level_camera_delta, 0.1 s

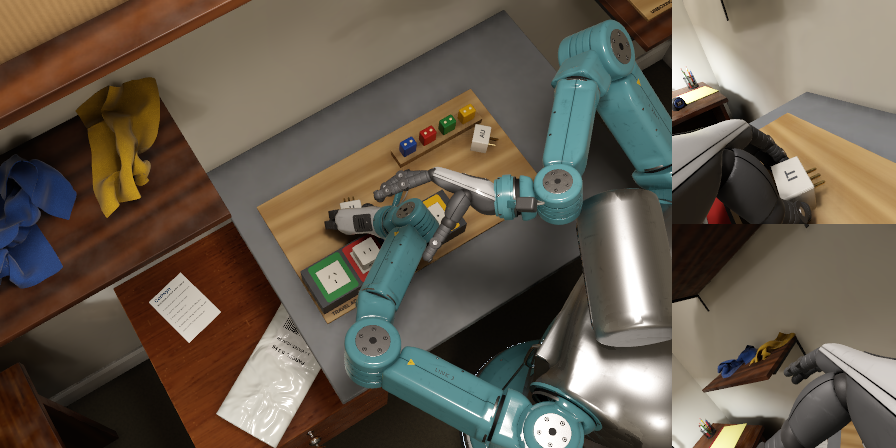R 53 1095 450, -78 30 -54, -57 -1 82, 96, tips 15 -12 123, 21 106 124, 4 106 125. L -37 1533 655, -9 87 49, 98 0 18, 41, tips 15 -17 125, 21 -73 125, 4 -74 125. Base. Camera 2421, -4 92 38, 100 4 0

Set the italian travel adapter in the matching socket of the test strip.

L500497501500500500482t502475493i500515496m500507498 B500500500
